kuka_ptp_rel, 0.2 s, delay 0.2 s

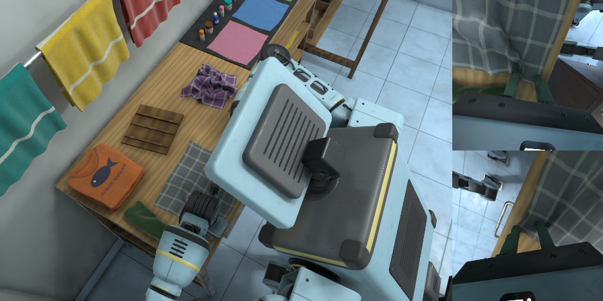R joints 133 25 -85 127 98 -93 -25, 374 -62 813, 0 0 -100, 80 60 0, 36. L joints 134 43 -86 131 99 -93 -7, 394 152 814, 1 0 -100, -100 9 -1, 32. Torso joints 232. Base. Camera 217 372 1811, 21 -43 -88, -91 -41 -2

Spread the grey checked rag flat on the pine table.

R: PTP_REL {A1 1.33, A2 -0.10, A3 1.57, A4 -0.31, A5 2.02, A6 -1.04, A7 0.05}
R: GRIP(32.6)
L: PTP_REL {A1 1.53, A2 -0.08, A3 1.63, A4 -0.61, A5 2.56, A6 -1.33, A7 -0.21}
L: GRIP(31.8)
